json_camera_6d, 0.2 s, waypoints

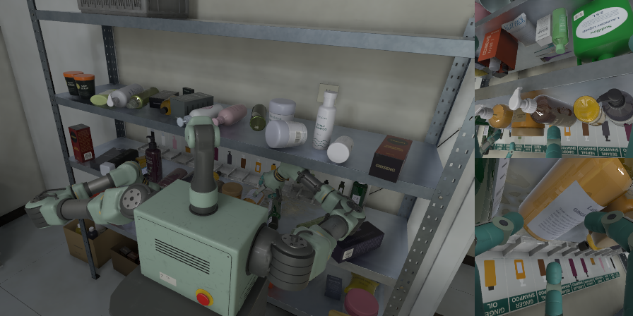R 112 147 1285, -40 50 77, -84 -54 -8, 66, tips 0 -41 147, 36 21 147, -35 20 147. L -313 208 1223, 38 65 66, -87 0 50, 142, tips 0 82 147, 71 -41 147, -71 -41 147. Base. Camera 1766, 5 -90 -44
{"right": {"position": [0.112, 0.147, 1.285], "rotation": [-0.374, 0.676, -0.635, -0.837, -0.540, -0.081], "gripper": 0.066, "thumb": [0.000, -0.041, 0.147], "index": [0.036, 0.021, 0.147], "middle": [-0.035, 0.020, 0.147]}, "left": {"position": [-0.313, 0.208, 1.223], "rotation": [-0.324, 0.760, -0.563, -0.866, 0.002, 0.501], "gripper": 0.142, "thumb": [0.000, 0.082, 0.147], "index": [0.071, -0.041, 0.147], "middle": [-0.071, -0.041, 0.147]}, "base": [0.000, 0.000, 0.000]}

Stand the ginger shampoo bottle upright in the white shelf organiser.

{"right": {"position": [0.087, 0.152, 1.272], "rotation": [-0.409, 0.576, -0.708, -0.772, -0.632, -0.068], "gripper": 0.067, "thumb": [0.000, -0.041, 0.147], "index": [0.036, 0.021, 0.147], "middle": [-0.036, 0.021, 0.147]}, "left": {"position": [-0.313, 0.208, 1.223], "rotation": [-0.324, 0.761, -0.562, -0.866, 0.001, 0.501], "gripper": 0.142, "thumb": [0.000, 0.082, 0.147], "index": [0.071, -0.041, 0.147], "middle": [-0.071, -0.041, 0.147]}, "base": [0.000, 0.000, 0.000]}
